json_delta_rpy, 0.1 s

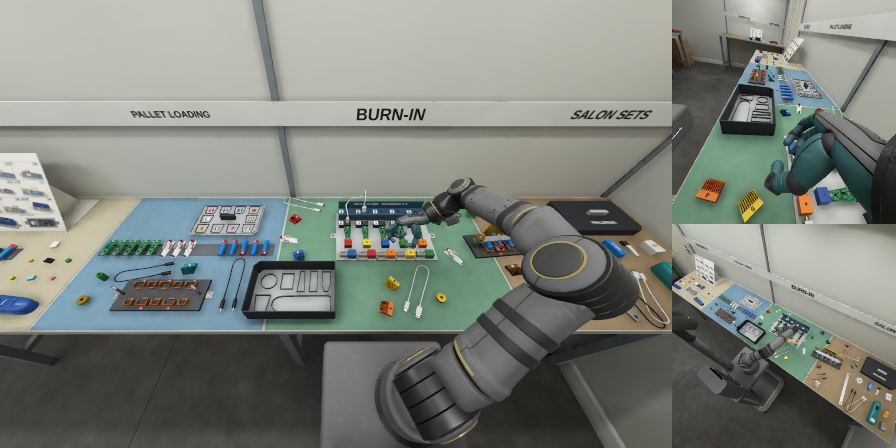R 407 -23 174, -49 24 -84, 46 89 -1, 14, tips 14 20 90, 14 58 92, 5 36 62. Base. Head 0 48. Camera 20 160 698, 67 0 -74, 0 -100 0

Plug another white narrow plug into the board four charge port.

{"arm": {"position": {"x": -1.0, "y": -0.7, "z": 0.4}}, "base": {"forward": -17.1, "left": -15.8, "turn_left": 0.0}}
